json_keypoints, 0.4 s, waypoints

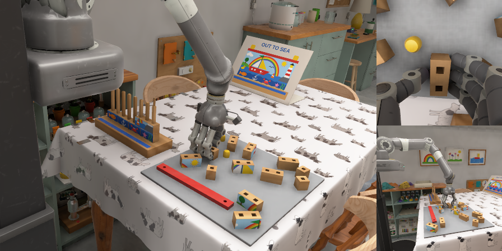R 566 -21 37, -3 0 -100, -100 -7 3, 35, tips 0 -31 176, 30 28 178, 0 28 178, -30 28 178. Base. Camera -275 -646 612, 68 59 -43, 68 -73 8
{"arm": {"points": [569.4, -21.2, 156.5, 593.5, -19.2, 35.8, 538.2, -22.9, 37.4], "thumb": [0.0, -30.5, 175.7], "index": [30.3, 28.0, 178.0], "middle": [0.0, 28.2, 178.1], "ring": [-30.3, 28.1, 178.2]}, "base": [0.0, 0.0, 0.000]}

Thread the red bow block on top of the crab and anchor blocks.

{"arm": {"points": [569.4, -21.2, 155.3, 582.2, -20.0, 34.9, 549.9, -22.2, 35.8], "thumb": [0.0, -20.7, 173.2], "index": [30.3, 21.5, 176.6], "middle": [0.0, 21.7, 176.6], "ring": [-30.3, 21.6, 176.7]}, "base": [0.3, 0.0, 0.001]}
